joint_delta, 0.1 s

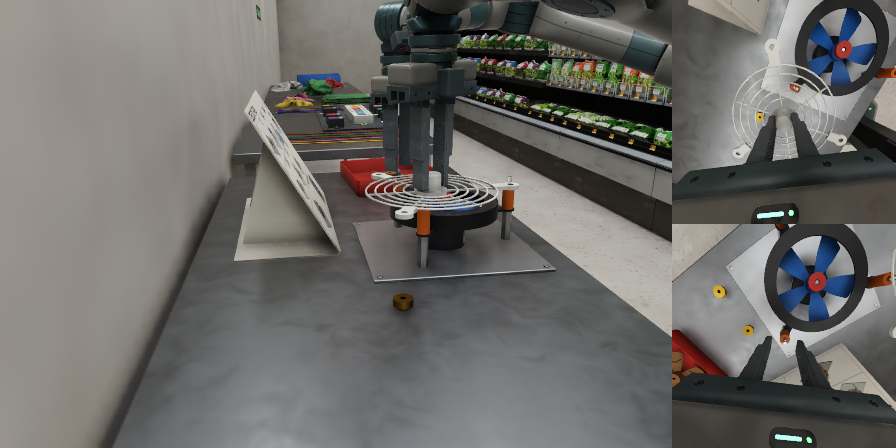R joints 111 20 -107 83 -69 83 77, 667 -89 959, 0 0 -100, 32 95 0, 45. L joints 116 36 -103 106 -70 87 28, 571 167 991, 0 0 -100, -62 -78 0, 29. Torso joints 593. Camera 469 959 1189, 29 -90 -32, -96 -29 -3

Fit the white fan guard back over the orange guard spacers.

R509531523535497524342499 L500499500499500500500490
